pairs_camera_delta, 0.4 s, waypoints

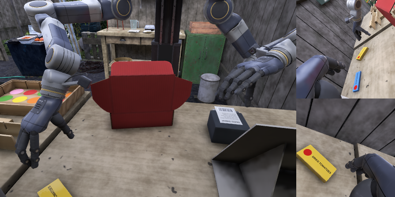R -256 133 456, 6 89 46, -47 43 -77, 96, tips 15 -10 124, 21 103 125, 4 103 125, -13 103 122, -27 99 105. L 243 0 475, -35 92 20, 87 24 43, 96, tips 15 13 123, 21 -106 124, 4 -107 126, -13 -107 121, -28 -104 102. Base. Camera 445, 2 -87 -49

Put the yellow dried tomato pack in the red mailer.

R: position x=+33 y=+63 z=-62 rotation rx=+1.9 ry=+7.7 rz=+8.8 thumb thumb_x=+0 thumb_y=+0 thumb_z=+1 index index_x=+0 index_y=+0 index_z=+0 middle middle_x=+0 middle_y=+0 middle_z=+0 ring ring_x=+0 ring_y=+0 ring_z=+0 little little_x=-1 little_y=+3 little_z=-2 | L: position x=+0 y=+0 z=+0 rotation rx=+0.0 ry=+0.0 rz=+0.0 thumb thumb_x=+0 thumb_y=+0 thumb_z=+1 index index_x=+0 index_y=+0 index_z=+0 middle middle_x=+1 middle_y=+1 middle_z=-1 ring ring_x=+0 ring_y=+1 ring_z=+0 little little_x=+0 little_y=+0 little_z=+0 | base forward=+0 left=+0 turn_left=+0.0
